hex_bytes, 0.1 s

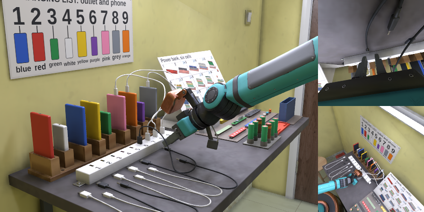R 30 348 989, -63 65 43, -56 0 -83, 23. Base. Camera 384, 0 23 97, 100 1 0

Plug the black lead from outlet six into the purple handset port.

8297FE82B7EA7E67F4CB2800800800
